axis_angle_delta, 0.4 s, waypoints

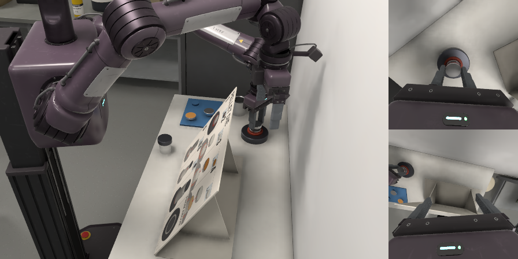R 550 -218 323, 0 0 -100, 0 -100 0, 110. L 626 82 61, 0 0 -100, -79 -61 0, 38. Base. Camera 289 -942 830, 9 79 -60, 99 -11 0

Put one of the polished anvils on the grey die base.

right position: 0.1 0.0 -0.1
left position: 0.0 0.0 -0.8; rotation: 0.87 0.49 -0.04 0.1; gripper: 3.1
base: 0.0 0.0 0.0
